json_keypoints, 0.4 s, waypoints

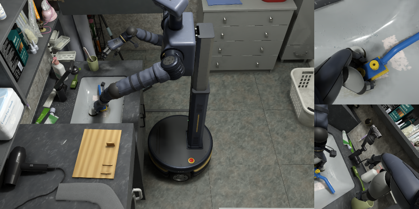R 482 -161 1018, 49 9 -87, 65 63 43, 72, tips 15 3 124, 24 90 125, 6 90 125, -10 40 66, -21 39 60. L 550 17 708, -22 -37 -90, -95 -11 28, 36, tips 16 -20 124, 21 -72 125, 5 -70 124, -12 -70 121, -27 -70 109. Base. Camera 87 1351 2323, 4 -64 -77, -100 -2 -3
{"right": {"points": [423.1, -172.3, 1122.1, 452.4, -190.3, 998.2, 512.2, -132.5, 1038.3], "thumb": [14.9, 3.1, 124.4], "index": [23.6, 90.3, 125.3], "middle": [6.1, 90.5, 125.3], "ring": [-9.7, 40.0, 66.1], "little": [-21.0, 38.9, 59.6]}, "left": {"points": [575.9, 62.0, 815.8, 522.8, 14.1, 715.4, 576.5, 20.5, 699.7], "thumb": [15.7, -19.5, 124.1], "index": [20.6, -71.7, 124.8], "middle": [5.2, -70.0, 124.0], "ring": [-11.7, -70.1, 120.7], "little": [-27.4, -70.2, 109.5]}, "base": [0.0, 0.0, 0.000]}

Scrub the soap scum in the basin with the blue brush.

{"right": {"points": [423.7, -171.2, 1122.0, 453.0, -189.2, 998.1, 512.5, -131.6, 1037.9], "thumb": [15.0, 3.1, 124.4], "index": [23.6, 90.7, 125.2], "middle": [6.0, 90.6, 125.3], "ring": [-9.8, 40.0, 66.1], "little": [-20.7, 38.8, 59.7]}, "left": {"points": [579.0, 68.6, 815.5, 531.7, 27.8, 711.0, 570.9, 33.2, 699.3], "thumb": [18.0, -47.9, 116.0], "index": [20.2, -55.1, 120.0], "middle": [4.2, -64.7, 123.0], "ring": [-12.0, -67.9, 120.8], "little": [-27.3, -70.2, 109.5]}, "base": [0.1, 0.0, 0.001]}
